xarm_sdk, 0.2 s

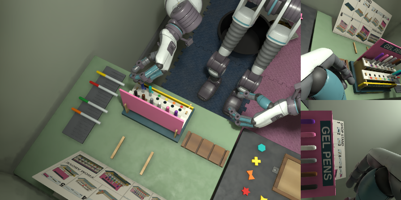R 590 -251 271, 69 -55 -47, 72 60 35, 22, tips 21 37 153, 30 79 154, 5 79 154. L 441 86 163, -12 -88 -47, -95 -3 31, 40, tips 21 -28 153, 30 -88 155, 6 -88 154. Camera 927 47 1147, -30 -22 -93, -57 82 -1
right.set_servo_cartesian([589.7, -251.4, 271.1, 143.0, 54.2, 98.3])
right.set_gripper_position(157)
right.move_thumb(21.2, 36.5, 153.1)
right.move_index(29.7, 78.8, 154.4)
right.move_middle(5.5, 79.0, 154.3)
left.set_servo_cartesian([441.4, 86.4, 163.1, 146.1, -55.8, -59.0])
left.set_gripper_position(286)
left.move_thumb(21.5, -27.8, 153.1)
left.move_index(30.0, -88.2, 154.8)
left.move_middle(5.7, -88.2, 154.5)

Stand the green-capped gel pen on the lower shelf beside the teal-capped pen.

right.set_servo_cartesian([613.9, -264.6, 287.6, 146.8, 44.5, 99.4])
right.move_thumb(21.1, 36.7, 153.1)
right.move_middle(5.5, 78.9, 154.3)
left.set_servo_cartesian([441.5, 86.4, 163.2, 146.1, -55.8, -59.1])
left.set_gripper_position(287)
left.move_thumb(21.1, -27.1, 153.1)
left.move_index(29.9, -87.7, 154.8)
left.move_middle(5.7, -87.8, 154.4)
